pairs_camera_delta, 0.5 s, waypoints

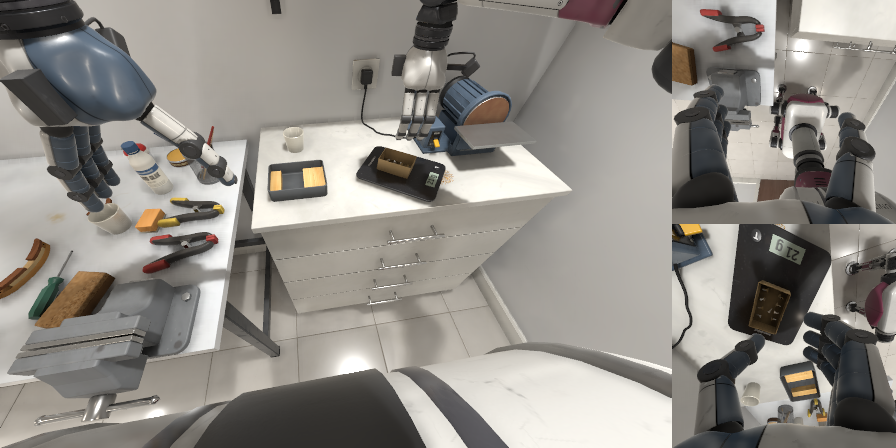R 165 -224 509, 1 62 79, -5 79 -61, 45, tips 0 -32 145, 23 31 147, 0 30 147, -23 30 147. L -215 -54 278, 0 61 79, 99 -12 9, 126, tips 0 76 145, 23 -74 147, 0 -74 147, -23 -74 147. Camera 427, 0 -61 -79

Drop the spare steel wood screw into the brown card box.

done
